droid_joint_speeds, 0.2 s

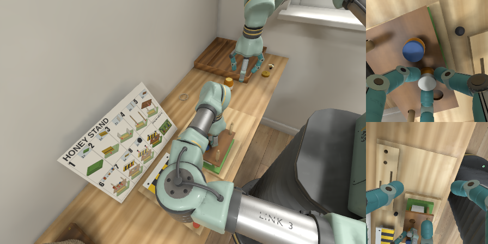R joints 115 45 -107 109 -106 103 45, 465 -230 282, 0 0 -100, -96 28 0, 69, tips 0 -42 147, 37 22 146, -37 21 147. L joints 84 18 -92 99 -130 106 61, 469 26 135, 0 0 -100, 98 21 0, 23, tips 0 19 147, 16 -9 147, -18 -10 146. Torso joints 364. Base. Camera 328 350 728, 39 -46 -80, -84 -54 -10

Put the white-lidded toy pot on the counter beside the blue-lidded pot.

[0.00, 0.00, 0.00, 0.00, 0.00, 0.00, 0.00, 0.51, 0.000, 0.000, 0.000, 0.000, 0.000, 0.000, 0.000, 0.000, 0.000, 0.14, 0.02, 0.05, 0.05, 0.10, 0.11, -0.02, 0.78, 0.000, 0.022, 0.001, 0.026, -0.014, 0.001, -0.020, -0.010, 0.000, 0.000, 0.000, 0.000, 0.00]
